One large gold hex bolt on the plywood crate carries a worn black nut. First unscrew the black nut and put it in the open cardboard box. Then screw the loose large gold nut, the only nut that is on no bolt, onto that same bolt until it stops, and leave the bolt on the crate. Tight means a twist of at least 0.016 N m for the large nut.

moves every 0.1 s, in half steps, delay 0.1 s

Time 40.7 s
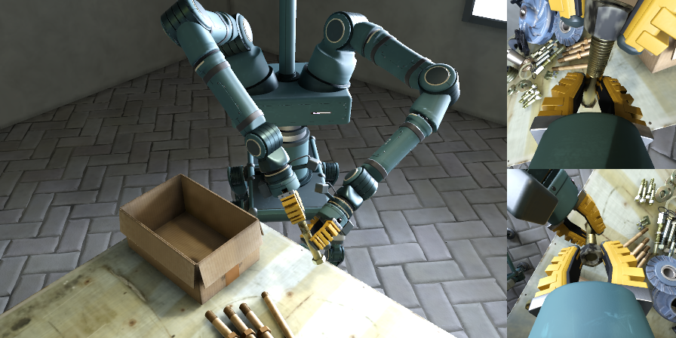C534 R519686470540587469496468405028e455589531 L528704465433541438457547577016e616638541

R502500500490478508495
R502500500471440520500
R500500500459414530500
R500500500456404533500
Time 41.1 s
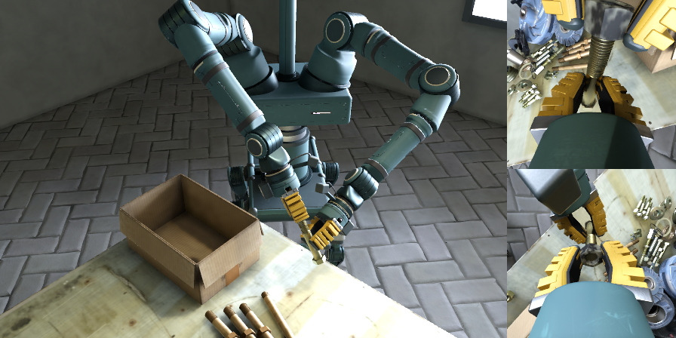C534 R520686470540586469528457414028e454590531 L529704465433541438457546577016e616639541

R500500500458406534500
R500500500456406533500
R500500500456406533500
R500500500456402533500
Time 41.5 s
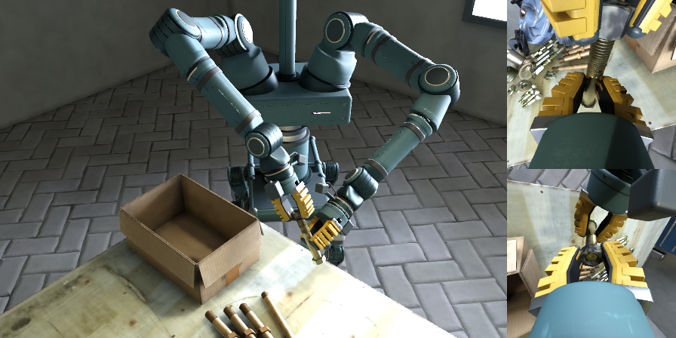C534 R519686470539587469584452473028e448596531 L528704465433541438457547577016e616639541

R500500500456406533500
R500500500456406533500
R502500500456402533500
R500500500456404533500
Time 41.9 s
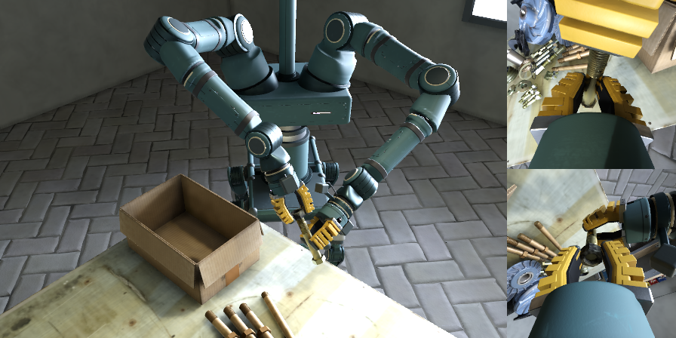C534 R519686470539587469585479549028e444600531 L528704465433541438457546577016e616639541

R500500500456402535500
R500500500456404533500
R500500500456404533500
R500500500456404535500
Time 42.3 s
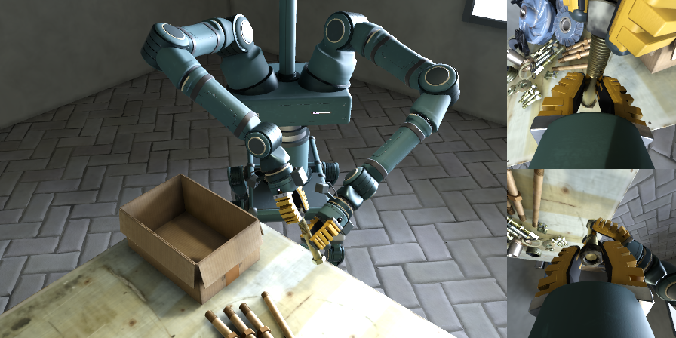C534 R519686470540587469530519593028e441604531 L528704465433541438457546577016e616639541

R500500500456404535500
R500500500456404533500
R500500500456404533500
R500500498456406533500
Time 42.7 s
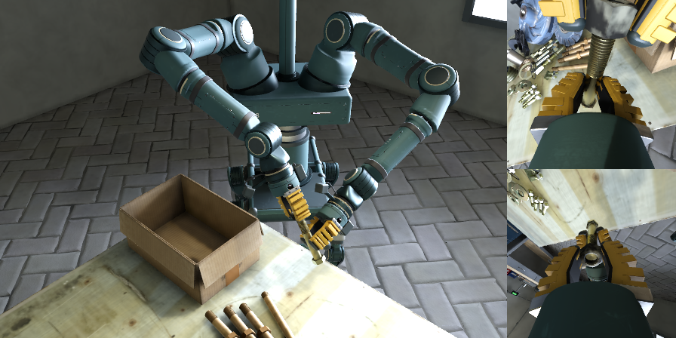C534 R519686470539587469455547576028e439606531 L528704465433541438457547577016e616639541

R502500500465424527518
R500500500483462513500
hold
hold
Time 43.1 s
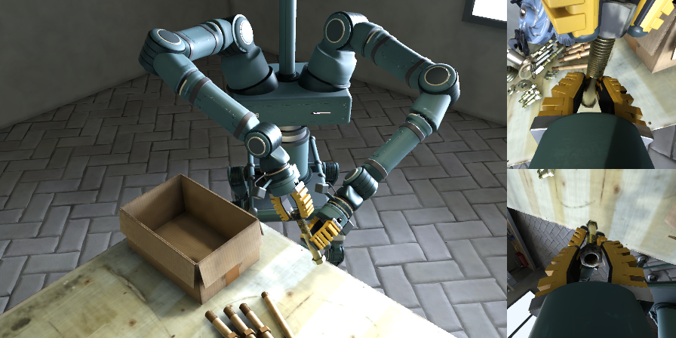C534 R519686470540586469422549539028e439607531 L528704465433541438457546577016e616638541

hold
hold
R500500500510522494500
R500500500527560479500e500500500
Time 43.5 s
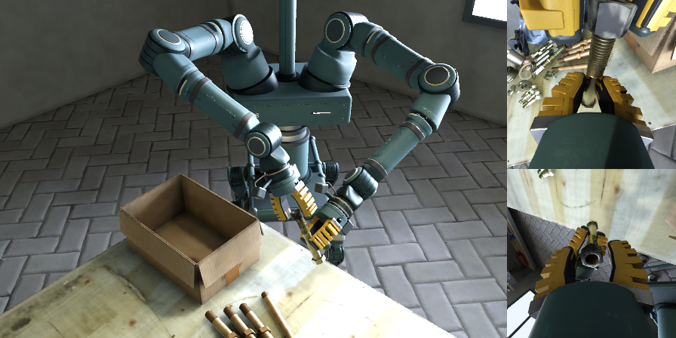C534 R519686470540586469423550541046e439608531 L528704465433541438457547577016e616638540

R500500500539588470500
R500500500544596467500
R500498500544598465500
R500500502544596467500
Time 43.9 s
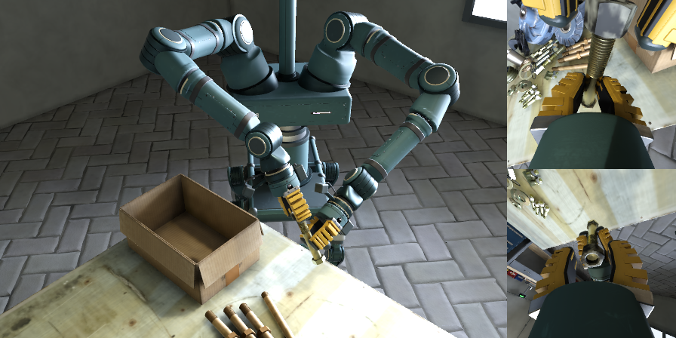C534 R519686470539587469477542588046e439606531 L528704465433541438457547577016e616638541

R500500500544596465500
R500500500544596465500
R500500500544596467500
R500498500544596467500e508486500
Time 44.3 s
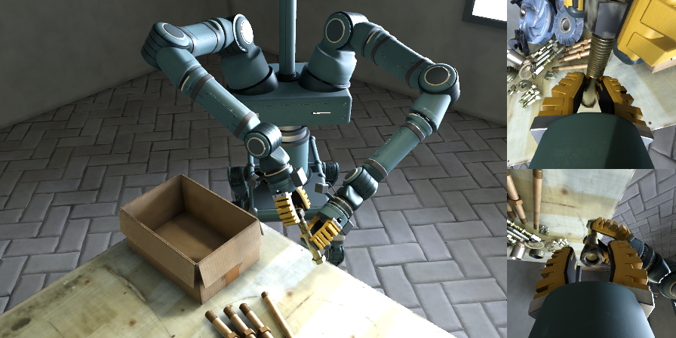C534 R519686470540586469551507586046e441604531 L528704465433541438457547577016e616638541

R500498500544596467500
R500500502544596467500
R500500502544596467500
R502498500544596467500
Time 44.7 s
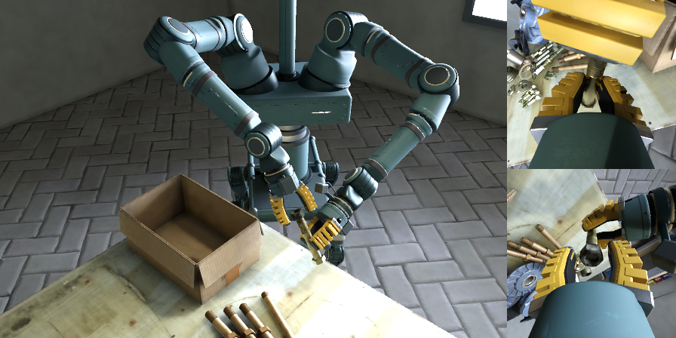C534 R519686470540587469591468526046e443600531 L528704465433541438457547577016e616638541

R500500500544596467500
R500500500544596467500
R500500500544596467500
R500500500544596467500
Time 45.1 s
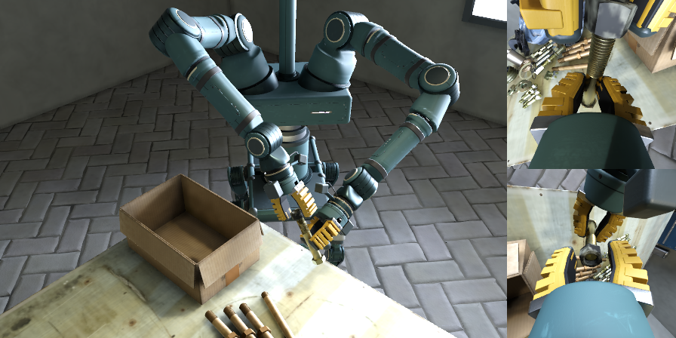C534 R519686470540587469571450450046e448595531 L528704465433541438457547577016e616638541

R500498500544596467500
R500500502544594467500
R500500500534574475500
R500498500515534489500
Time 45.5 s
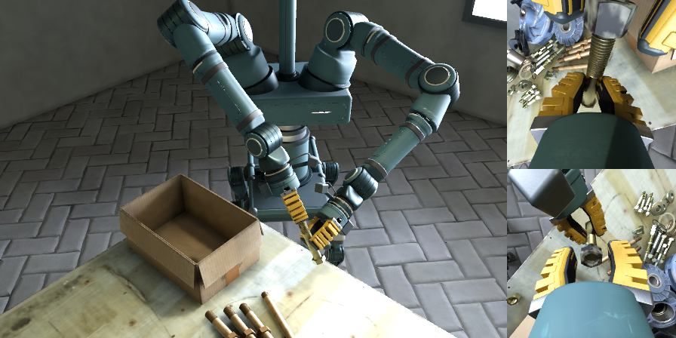C534 R519686470540587469505465407046e453590531 L528704465433541438457547577016e616638541

hold
R500500502500500500500
hold
R500500500
R500500500500500500476
hold
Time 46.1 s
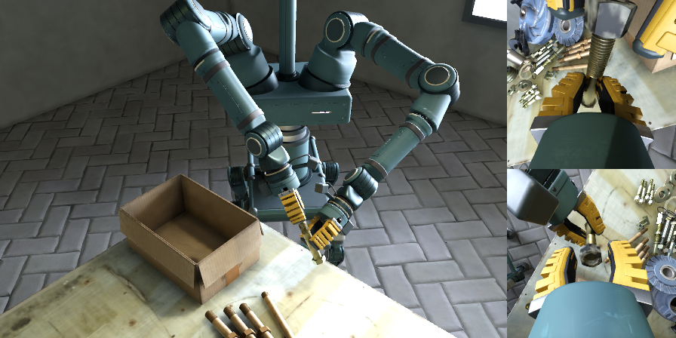C534 R519686470539587469496468405046e455589531 L528704465433541438457547577016e616638541

hold
hold
hold
hold
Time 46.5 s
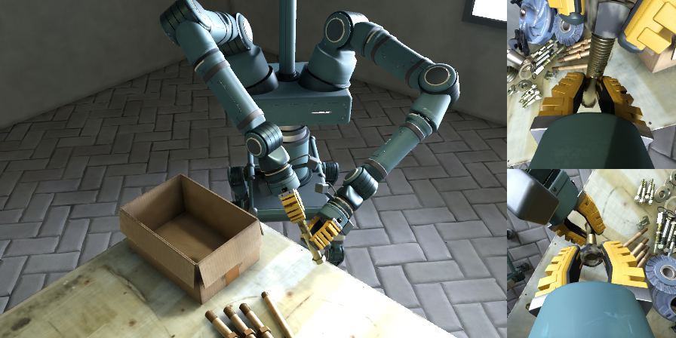C534 R519686470539587469496468405028e455589531 L528704465433541438457547577016e616638541

R500500500490478508500
R500500500473440521495
R500500500461412530500
R500500500456404533500
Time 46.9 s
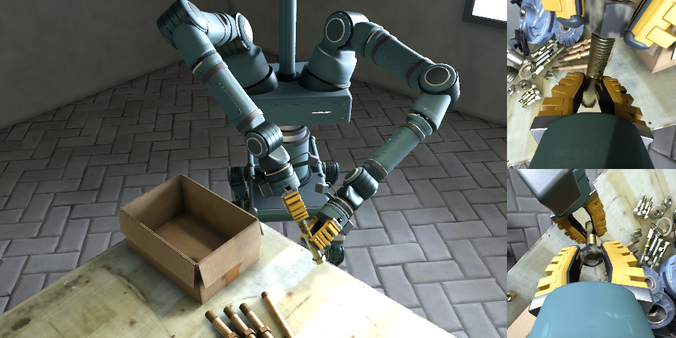C534 R519686470540587470527457414028e453590531 L528704465433541438457547577016e616639541

R500500500456404533500
R500500500456406533500
R500500500454404533500
R500500500456404533500
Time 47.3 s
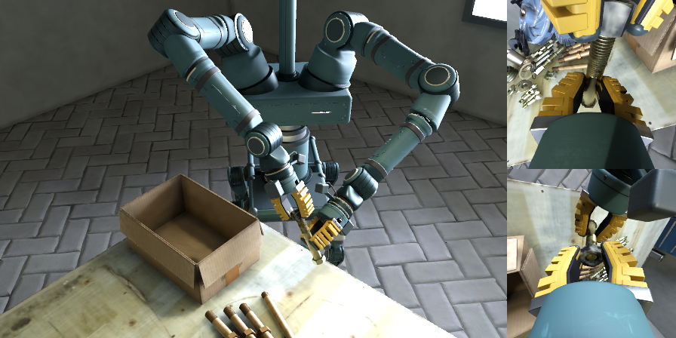C534 R519686470539587469584452473028e447596531 L528704465433541438457546577016e616639541

R500500500456406533500
R500500498456404533500
R500500500456402533500
R500500500456404533500
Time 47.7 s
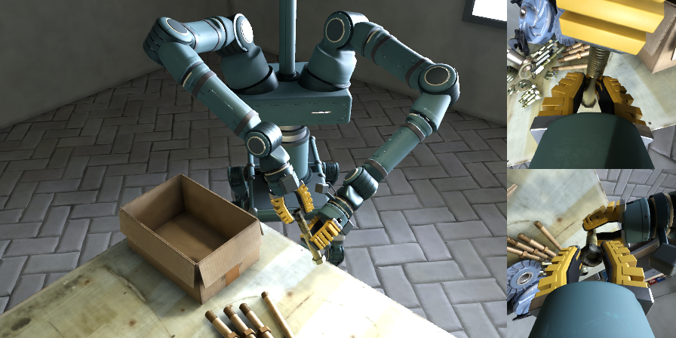C534 R519686470539587469585479549028e443601531 L528704465433541438456546577016e616639541

R500500500456404535500
R500500500456406533500
R500500500456402533500
R500500500456402535500
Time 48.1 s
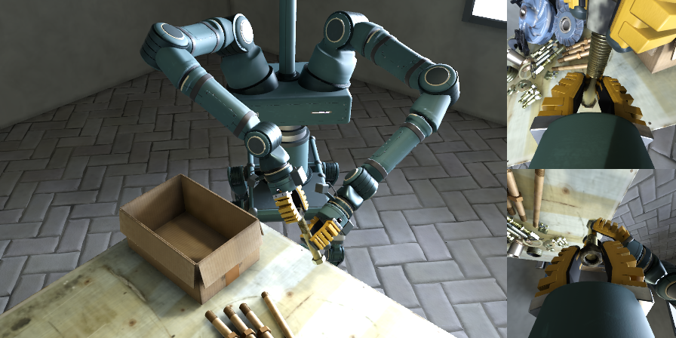C534 R519686470540587469530519593028e440604531 L528704465433541438457546577016e616639541

R502500500456404535500
R502500500456404533500
R500500500456404533500
R500500500456406533500
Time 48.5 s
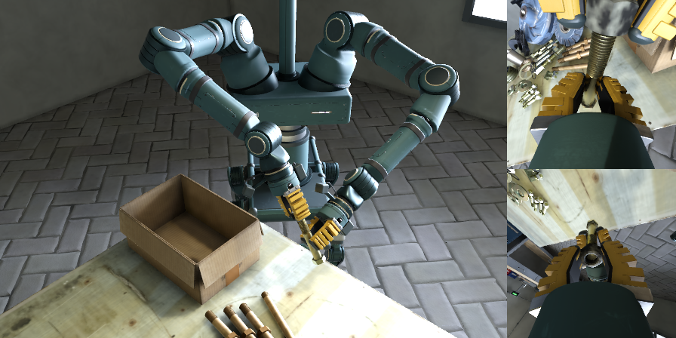C534 R519685470539587469455547576028e439606531 L528704465433541438457547577016e616639541

R502500500466426525518e494512501
R502500500483464513500
hold
hold
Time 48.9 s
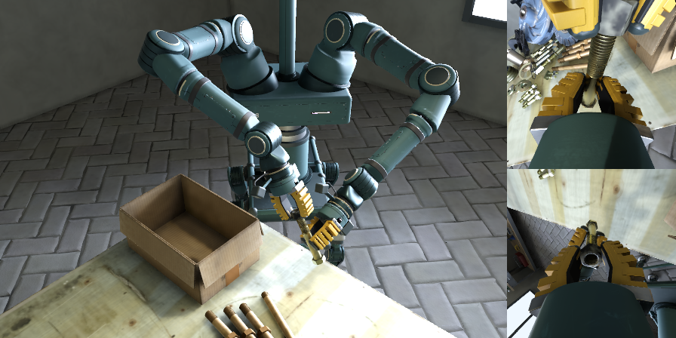C534 R519685470539587469422549539028e438608531 L528704465433541438457547577016e616639541

hold
hold
R498500500510522492500
R498500500527560479500
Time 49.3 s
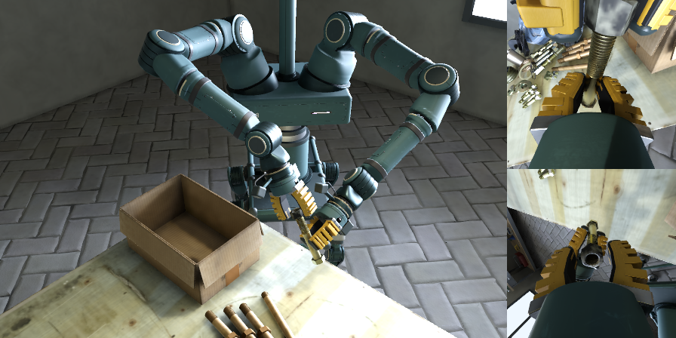C534 R519686470539587469424550541046e438608531 L528704465433541438457547577016e616638540

R500500500539586470500
R500500500544594467500
R500500500544596467500
R500498500544598465500e502494500
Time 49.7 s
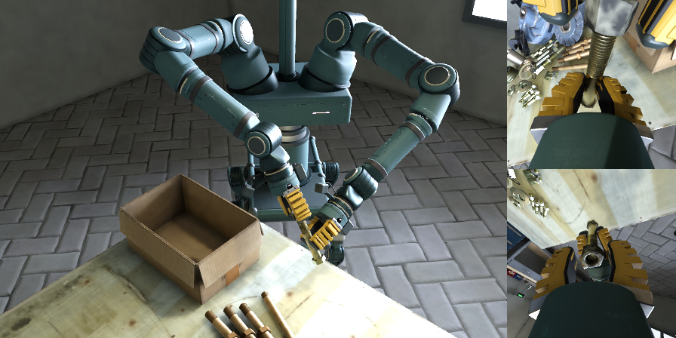C534 R519686470539587469478541588046e439606531 L528704465433541438457547577016e616638541

R502498500542594466500
R500500502544596467500
R500500500544596467500
R500500500544598465500
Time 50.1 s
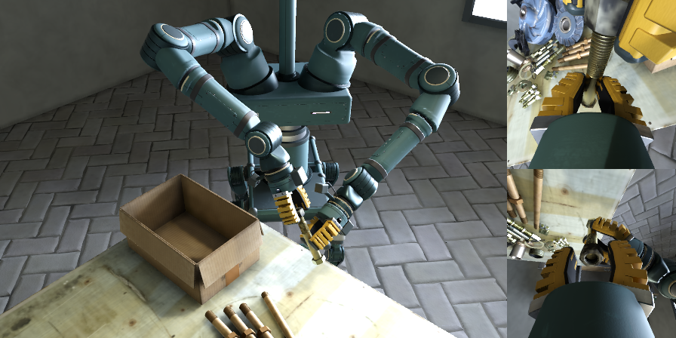C534 R519686470539587469551507585046e440604531 L528704465433541438457547577016e616638541

R500498500544594467500
R500500502544594467500
R500500500542594466500
R500500500544596467500
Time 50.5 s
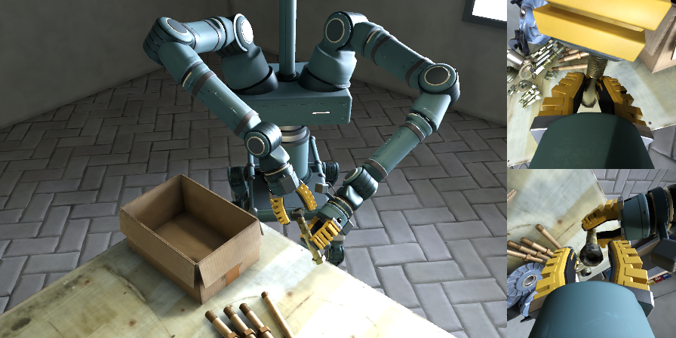C534 R519686470540586469591468526046e443601531 L528704465433541438457547577016e616638541

R500500500544596467500
R500498500544596467500
R500498502544594469500
R500500500544596467500
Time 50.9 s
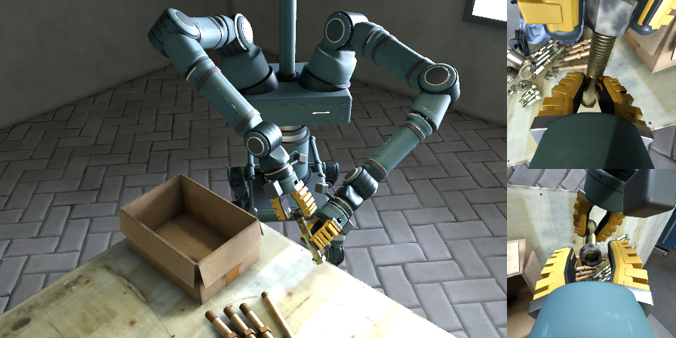C534 R519685470540586469571450451046e447596531 L528704465433541438457547577016e616638541

R500500500544598465500
R500500500544596467500
R500498500534576475500
R500498500517536487500
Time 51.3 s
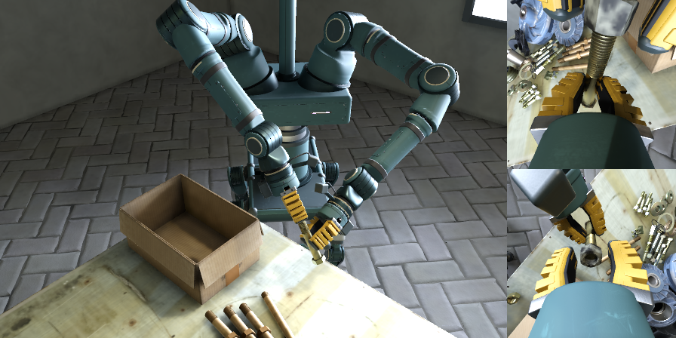C534 R519685470539587469505464407046e453590531 L528704465433541438457547577016e616638541

hold
hold
hold
hold
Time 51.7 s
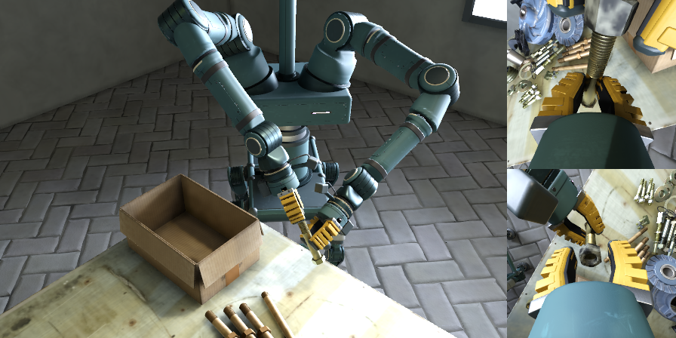C534 R519685470539587469496468405046e454589531 L528704465433541438457547577016e616638541

R500500500500500500476
hold
hold
hold
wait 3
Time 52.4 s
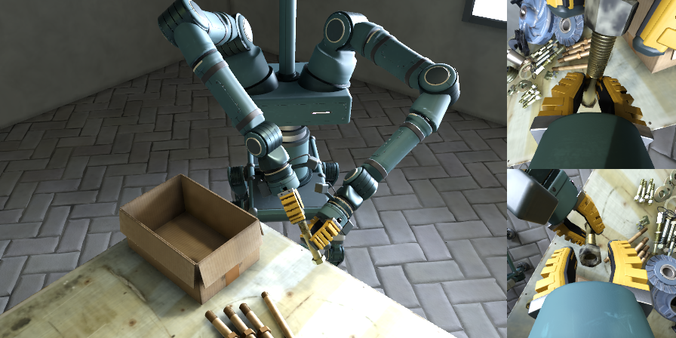C534 R519685470539587469496468405046e454589531 L528704465433541438457547577016e616638541

hold
hold
hold
R500500500495492503495
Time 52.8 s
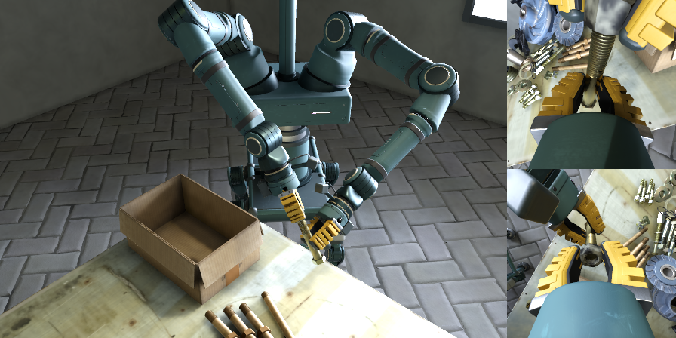C534 R519685470539587469496468405028e454589531 L528704465433541438457546577016e616638541

R500500500481460514500
R500500500465424527500
R500500500458408532500
R500500500456404533500
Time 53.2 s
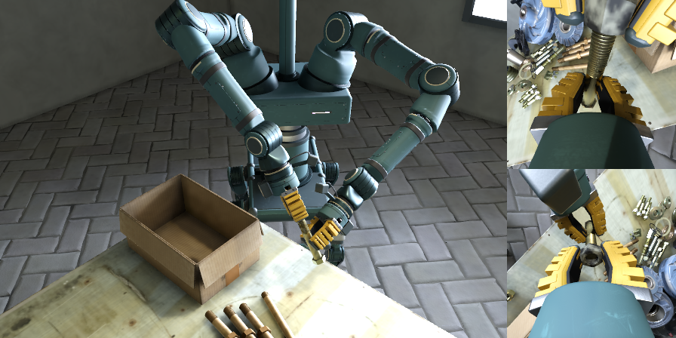C534 R519685470539587469527457414028e451592531 L528704465433541438457546577016e616639541

R500500500456406533500
R500500500456406533500
R500500500456404533500
R500500500456402533500
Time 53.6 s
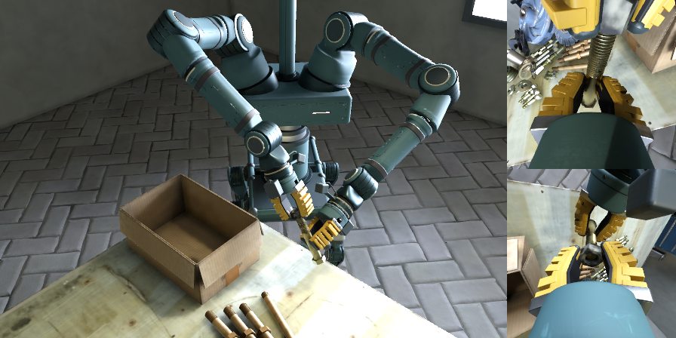C534 R519685470539587469583452472028e445597531 L528704465433541438457546577016e616639541

R500500500456404533500
R500500500456406533500
R500500500456404533500
R500500500456402533500
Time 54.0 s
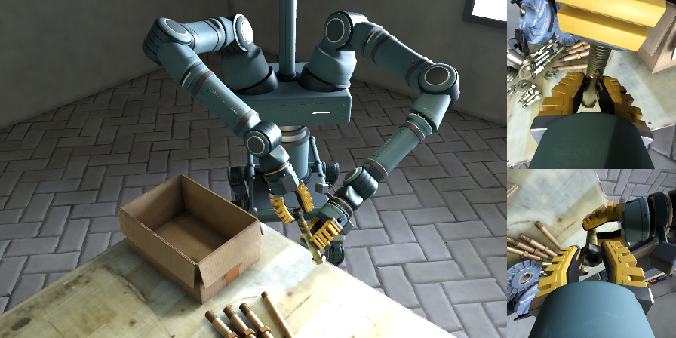C534 R519685470539587469585479549028e442601531 L528704465433541438457546577016e616639541

R500500500456404535500
R500500500456404535500
R502500500456404533500
R500500500456406533500
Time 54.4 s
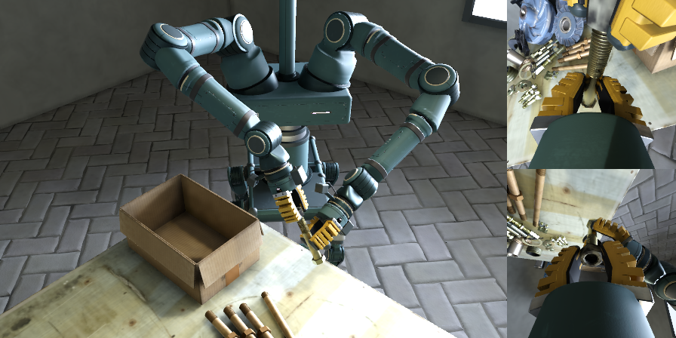C534 R519685470539587469529520594028e440604531 L528704465433541438457546577016e616639541

R500500500456404533500
R502500500456402533500
R500500500456404533500
R500500500458410532518
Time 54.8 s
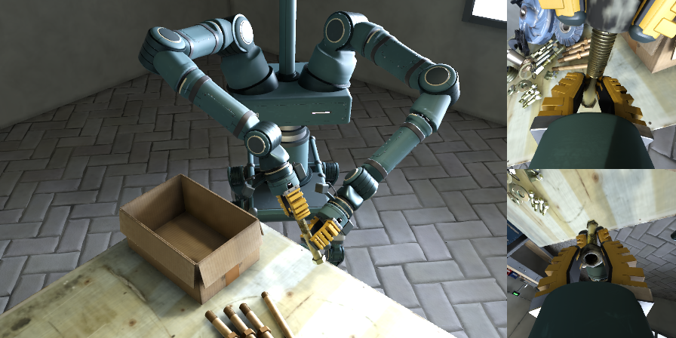C534 R519685470540587469455547576028e438607531 L528704465433541438457547577016e616639541

R500500500475446519500
R502500500490482506500
hold
hold
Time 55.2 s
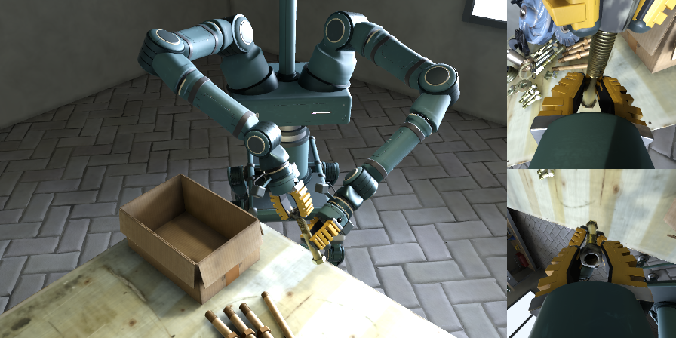C534 R519685470539587469422549539028e438608531 L528704465433541438457547577016e616639541

hold
R498500500504506499500
R500500500519540486500e498506500
R500500500535578473500
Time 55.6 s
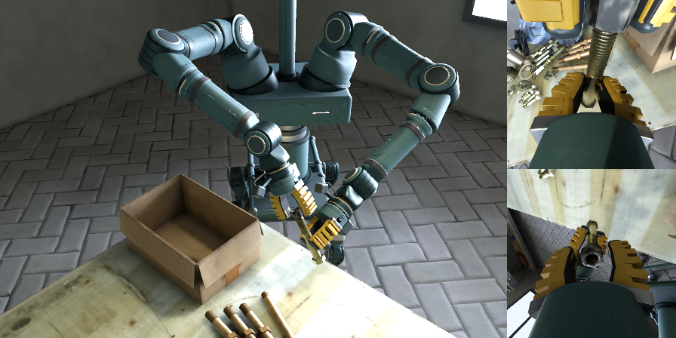C534 R519685470539587469423549541046e438607531 L528704465433541438457547577016e616638540

R500500500542592468500
R500498500542594466500
R500500500544596467500
R500500502544596467500
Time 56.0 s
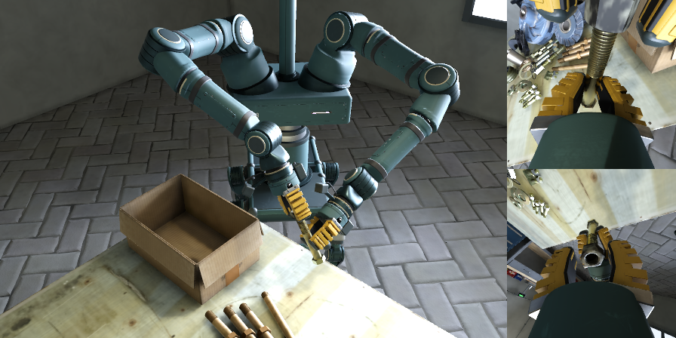C534 R519685470539586469477542588046e439606531 L528704465433541438457547577016e616638541

R500498500544598467500
R500498500544596467500e504492501
R500500500544596465500
R500500500544596467500
